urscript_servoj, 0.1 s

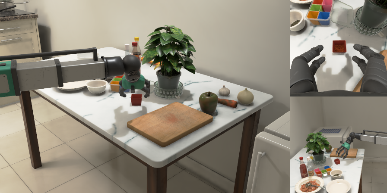R joints -68 115 131 41 -74 17, 201 796 79, -48 49 -72, 71 70 1, 78, tips 18 -47 147, 18 47 147, -18 47 147, -18 -47 146. Torso joints 687. Camera 1136 -6 588, -67 62 -40, 68 74 0
servoj([-1.1908, 0.115, 0.131, 0.7172, -1.2866, 0.3037])
rq_move(98)
set_thumb([0.018, -0.047, 0.147])
set_index([0.018, 0.047, 0.147])
set_middle([-0.018, 0.047, 0.147])
set_ring([-0.018, -0.047, 0.146])
set_torso([0.687])

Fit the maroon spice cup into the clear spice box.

servoj([-1.2097, 0.120, 0.135, 0.6931, -1.2870, 0.3299])
rq_move(109)
set_thumb([0.018, -0.042, 0.147])
set_index([0.018, 0.043, 0.147])
set_middle([-0.018, 0.043, 0.147])
set_ring([-0.018, -0.042, 0.146])
